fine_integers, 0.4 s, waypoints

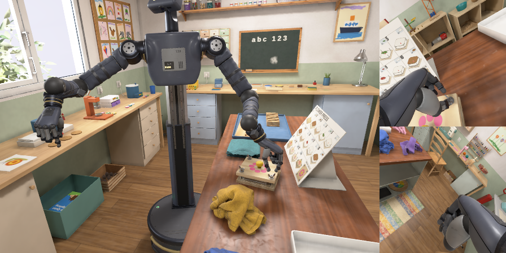R 578 -445 294, 0 -1 -100, 100 0 0, 0, tips 21 44 80, 17 48 125, 6 43 74, -10 40 66, -22 39 60. L 536 393 97, 16 -4 -99, -26 -96 0, 6, tips 15 -31 124, 16 -62 126, 6 -43 75, -10 -40 66, -22 -39 60. Base. Camera 1413 5 629, -94 4 -34, 6 100 -5
57773,-44511,29439,22181,22186,-65,0,2078,4418,8049,1715,4796,12458,622,4340,7441,-1017,4023,6631,-2193,3896,5984,53623,39294,9731,30836,-4142,2563,637,1505,-3122,12427,1593,-6180,12566,612,-4337,7461,-1000,-4024,6644,-2164,-3897,6012,0,0,0

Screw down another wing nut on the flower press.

57794,-44549,29400,22182,22189,-67,0,2073,4411,8041,1693,4779,12474,612,4382,7398,-1042,3961,6699,-2183,3898,5975,53539,39097,9611,30231,10203,2686,635,1535,-3105,12456,1485,-6253,12552,608,-4336,7470,-1002,-4024,6655,-2141,-3899,6020,0,18,0
